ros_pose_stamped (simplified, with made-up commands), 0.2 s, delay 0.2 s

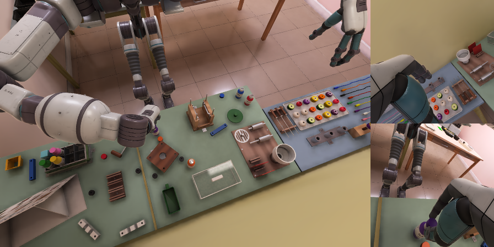R 622 -41 90, 0 0 -100, -85 52 0, 9, tips 22 37 153, 24 77 155, 9 56 79. L 599 660 324, 0 0 -100, -100 0 0, 119, tips 22 14 152, 30 -130 154, 6 -130 154. Base. Camera 957 14 767, -41 12 -91, 27 96 0
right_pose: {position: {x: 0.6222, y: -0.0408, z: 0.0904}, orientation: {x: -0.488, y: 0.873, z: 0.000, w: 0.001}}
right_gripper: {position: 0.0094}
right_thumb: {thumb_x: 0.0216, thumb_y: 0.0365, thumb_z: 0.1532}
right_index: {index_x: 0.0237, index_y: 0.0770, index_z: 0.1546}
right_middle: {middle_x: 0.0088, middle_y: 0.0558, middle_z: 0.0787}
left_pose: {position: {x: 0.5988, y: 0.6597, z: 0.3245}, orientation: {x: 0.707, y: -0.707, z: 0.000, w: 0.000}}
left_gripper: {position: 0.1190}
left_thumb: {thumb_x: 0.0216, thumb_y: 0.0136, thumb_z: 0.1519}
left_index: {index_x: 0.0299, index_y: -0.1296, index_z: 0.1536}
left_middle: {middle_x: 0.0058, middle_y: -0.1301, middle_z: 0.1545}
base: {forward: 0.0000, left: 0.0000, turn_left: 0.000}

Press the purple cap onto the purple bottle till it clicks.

right_pose: {position: {x: 0.6223, y: -0.0407, z: 0.0822}, orientation: {x: -0.488, y: 0.873, z: -0.004, w: 0.002}}
right_gripper: {position: 0.0000}
right_thumb: {thumb_x: 0.0222, thumb_y: 0.0432, thumb_z: 0.1510}
right_index: {index_x: 0.0244, index_y: 0.0713, index_z: 0.1533}
right_middle: {middle_x: 0.0088, middle_y: 0.0558, middle_z: 0.0786}
left_pose: {position: {x: 0.5988, y: 0.6598, z: 0.3246}, orientation: {x: 0.707, y: -0.707, z: 0.000, w: 0.000}}
